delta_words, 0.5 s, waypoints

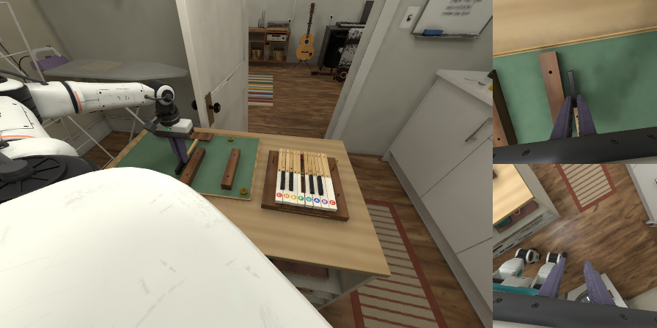R 372 273 -138, 0 100 0, 66 0 -75, 40. L -248 478 522, 0 100 0, -99 0 16, 10. Base. Head 48 44. Camera 1348, 0 70 72, 100 0 0

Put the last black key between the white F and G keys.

R right 0 L right 46 up 83 near 11 close 10 B500500500
